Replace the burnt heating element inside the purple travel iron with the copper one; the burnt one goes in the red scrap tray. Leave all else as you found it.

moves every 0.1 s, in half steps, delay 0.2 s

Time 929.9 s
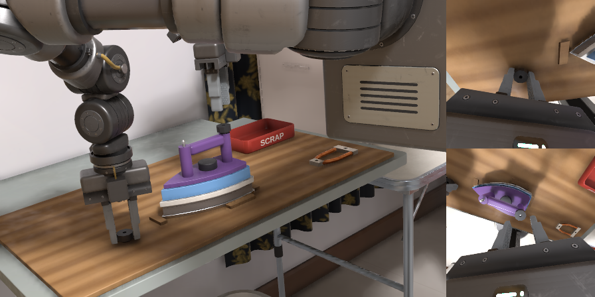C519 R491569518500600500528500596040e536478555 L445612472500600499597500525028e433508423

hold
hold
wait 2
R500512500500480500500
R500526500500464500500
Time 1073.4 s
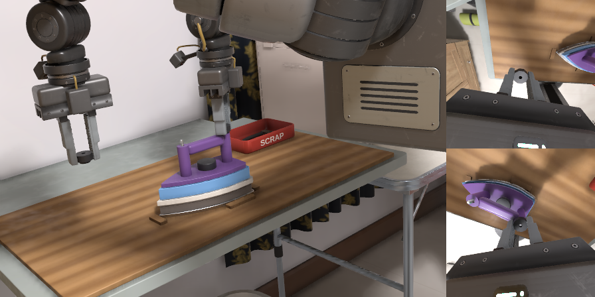C519 R491581518500600500525500597026e533489557 L435573468500600500587500549026e436484411

hold
hold
hold
hold
hold
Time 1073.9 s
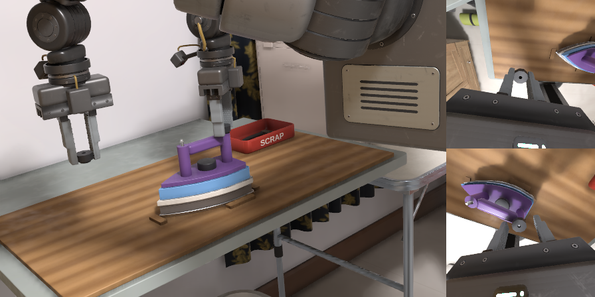C519 R491581518500600500527501596060e533489557 L435573469500600500587500549026e436484411

R502488500 L509498508
R504468503 L521496518
R520452514500496500500 L542494535
R546448533500492500500 L561492553
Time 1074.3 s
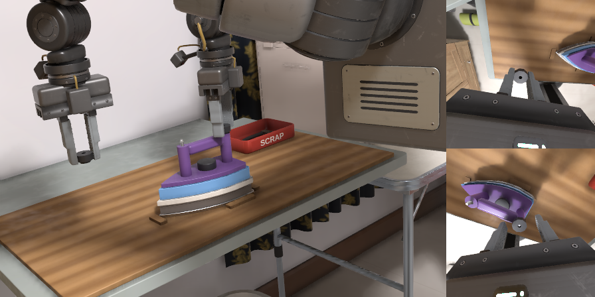C519 R491580518500600500527500596060e534488557 L436573470500600500587500550026e436484412

R575456555500486500500e570458557 L575490566
R593470569500484500500 L582490573
R600480572500484500500 L584490573e531488581
R600484570500484498500 L585492574500500498500e537488585
